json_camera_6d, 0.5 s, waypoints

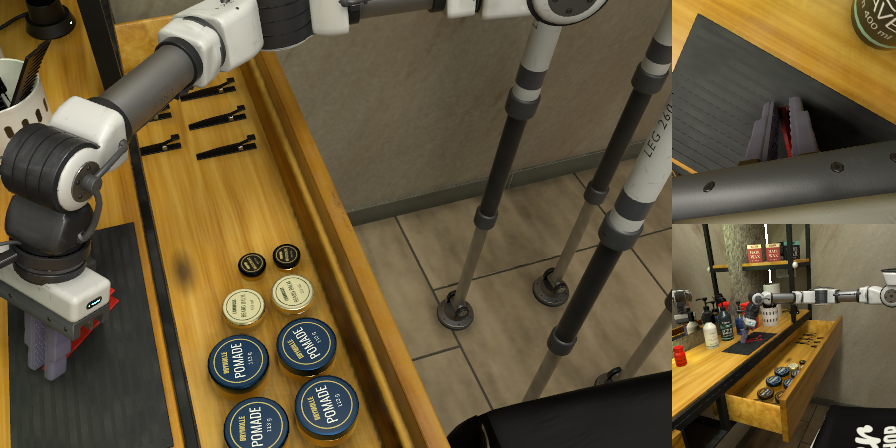R -297 140 696, -23 85 48, -86 -41 30, 13. Camera 827, 2 -64 -77
{"arm": {"position": [-0.297, 0.140, 0.696], "rotation": [-0.453, 0.346, -0.822, -0.862, -0.405, 0.304], "gripper": 0.013}}

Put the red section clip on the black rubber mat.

{"arm": {"position": [-0.296, 0.140, 0.695], "rotation": [-0.453, 0.344, -0.822, -0.862, -0.405, 0.305], "gripper": 0.032}}
